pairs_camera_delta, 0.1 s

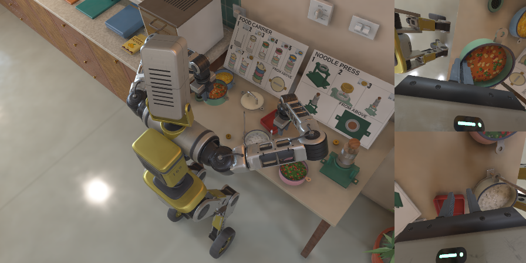R 392 -6 1435, 12 55 83, -71 63 -32, 29. L 39 -153 1412, 13 54 83, 69 -66 32, 4. Base. Camera 1341, -14 -54 -83

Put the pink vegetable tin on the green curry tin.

R: position x=+34 y=+20 z=-21 rotation rx=+0.0 ry=+0.2 rz=-0.8 | L: position x=+20 y=+3 z=-43 rotation rx=+0.5 ry=+0.6 rz=+0.1 grip=-4 | base forward=+0 left=+0 turn_left=+0.0
